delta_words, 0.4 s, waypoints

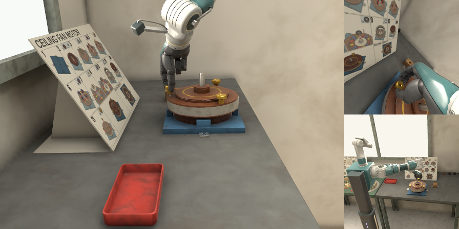R -15 229 867, 0 100 0, -20 0 98, 17, tips 15 31 124, 23 64 125, 5 62 125, -10 43 56, -22 42 51. Base. Camera 332, -1 34 94, 100 4 0

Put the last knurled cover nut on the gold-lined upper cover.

R down 4 near 1 tipaway 0 open 1t500499500i500501500m500501500r500500500l500500500 B500500499
